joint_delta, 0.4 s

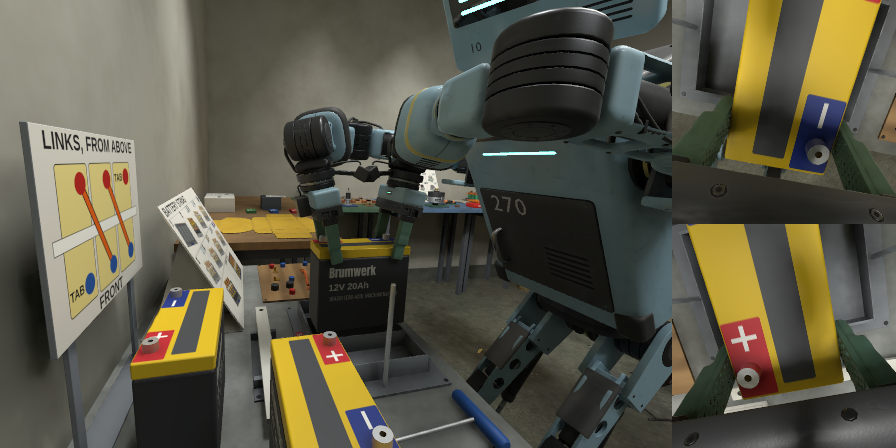R joints 122 15 -96 78 106 -92 -119, 521 -53 190, -23 0 -97, -1 100 0, 77. L joints 126 5 -97 108 85 -85 105, 400 -54 193, 18 1 -98, 1 -100 0, 77. Torso joints 392. Base. Camera 677 504 352, -28 -94 -19, -96 28 5

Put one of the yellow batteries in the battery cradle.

R492501497511487509504490 L492500488509484509511490 T502 B500500500
